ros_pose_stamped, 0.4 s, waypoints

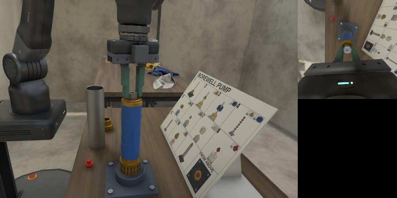R 451 -394 988, 0 0 -100, 95 31 0, 24. Base. Camera 406 -839 1129, 18 92 -33, 98 -17 6
pose: {position: {x: 0.4514, y: -0.3937, z: 0.9879}, orientation: {x: 0.586, y: 0.811, z: 0.001, w: 0.000}}
gripper: {position: 0.0235}
base: {forward: 0.0000, left: 0.0000, turn_left: 0.000}

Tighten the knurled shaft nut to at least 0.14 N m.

pose: {position: {x: 0.4502, y: -0.3928, z: 0.9879}, orientation: {x: 0.879, y: 0.477, z: 0.000, w: -0.003}}
gripper: {position: 0.0000}
